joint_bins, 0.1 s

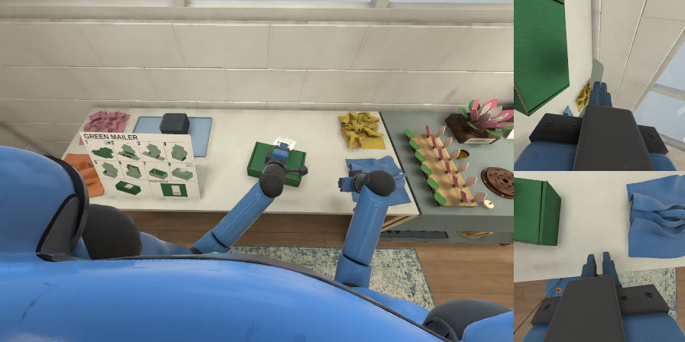R joints 7 0 119 8 -94 -21, 505 -233 146, 43 9 -90, 27 -96 3, 15. L joints -33 -3 113 -38 -49 125, 568 24 225, 94 -5 -34, 34 -6 94, 0. Torso joints 687. Base. Head 13 60. Camera 95 16 836, 49 12 -87, 23 -97 0

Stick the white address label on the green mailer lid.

119 136 119 127 130 126 31 122 132 112 108 123 153 1 128 128 128 128 128 128
